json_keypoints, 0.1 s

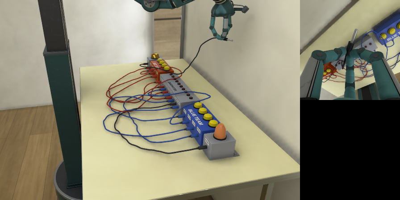R 605 -293 1117, 3 -1 -100, -93 -37 -3, 5, tips 0 -17 152, 7 4 149, -6 3 149. Base. Camera 9 -1398 1417, 21 87 -45, 97 -24 -1
{"arm": {"points": [600.8, -292.0, 1236.5, 616.4, -288.6, 1116.9, 593.5, -297.9, 1116.2], "thumb": [0.0, -17.0, 152.1], "index": [7.2, 4.1, 148.8], "middle": [-5.8, 3.4, 149.4]}, "base": [0.0, 0.0, 0.000]}

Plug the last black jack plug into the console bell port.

{"arm": {"points": [556.5, -253.9, 1216.3, 582.1, -245.2, 1097.3, 542.0, -265.6, 1095.6], "thumb": [0.0, 13.0, 133.1], "index": [-19.6, -11.7, 124.8], "middle": [22.9, -13.5, 123.4]}, "base": [0.1, 0.0, 0.000]}
